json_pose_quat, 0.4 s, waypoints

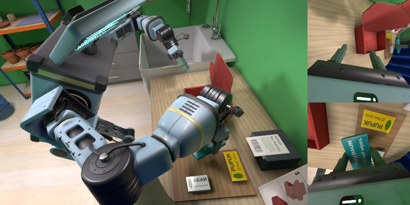R 542 -300 910, 0 0 -100, 41 -91 0, 64. L 535 133 938, 43 -57 -70, -29 -82 49, 70. Base. Camera 415 -632 1460, -7 72 -69, 99 -3 -14
{"right": {"position": [0.542, -0.300, 0.910], "rotation": [0.000, -0.978, -0.207, -0.001], "gripper": 0.064}, "left": {"position": [0.535, 0.133, 0.938], "rotation": [0.291, 0.918, -0.076, 0.258], "gripper": 0.070}, "base": [0.000, 0.000, 0.000]}

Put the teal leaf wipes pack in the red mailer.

{"right": {"position": [0.541, -0.267, 0.910], "rotation": [0.000, -0.904, -0.428, 0.000], "gripper": 0.062}, "left": {"rotation": [0.290, 0.919, -0.076, 0.257]}}
